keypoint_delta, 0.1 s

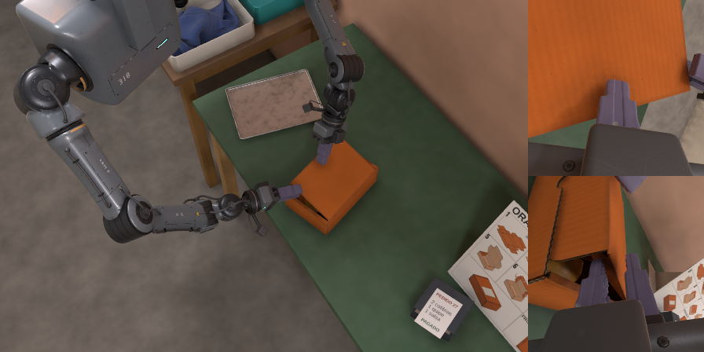R -7 1498 881, 90 24 36, 32 -93 -18, 20. L 72 1477 975, -23 88 -42, -72 -45 -53, 0. Base. Camera 1618, -6 85 53, 100 7 0

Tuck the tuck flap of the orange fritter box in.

R468485476489536505512467492 L495515504501500499501500499 B500500500
